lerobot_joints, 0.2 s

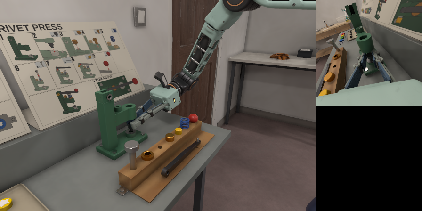R joints 16 78 -3 71 -100 -78 32, 637 75 66, 25 91 -33, 97 -26 -1, 20. Torso joints 423. Base. Camera 222 540 375, 52 -77 -38, -83 -55 -1
{"j1.pos": 16.5, "j2.pos": 77.8, "j3.pos": -3.4, "j4.pos": 71.4, "j5.pos": -100.0, "j6.pos": -77.5, "j7.pos": 31.8, "grip.pos": 15, "t1.pos": 422.9, "forward.pos": 0.0, "left.pos": 0.0, "turn_left.pos": 0.0}

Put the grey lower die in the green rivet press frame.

{"j1.pos": 16.2, "j2.pos": 78.8, "j3.pos": -3.2, "j4.pos": 70.6, "j5.pos": -99.8, "j6.pos": -77.1, "j7.pos": 31.6, "grip.pos": 8, "t1.pos": 422.9, "forward.pos": -0.1, "left.pos": 0.0, "turn_left.pos": 0.0}
